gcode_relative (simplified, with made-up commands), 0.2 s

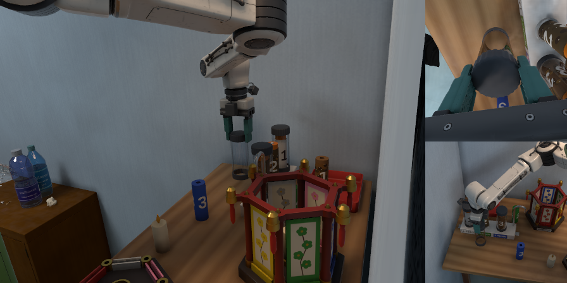R 488 535 175, 0 0 -100, 96 -28 0, 56. Base. Camera 701 -395 490, -29 90 -32, 96 28 -9

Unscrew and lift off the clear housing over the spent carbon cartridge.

G91 G1 X0.1 Y-0.7 Z-21.8 A0.0 B0.0 C0.0 S46.2
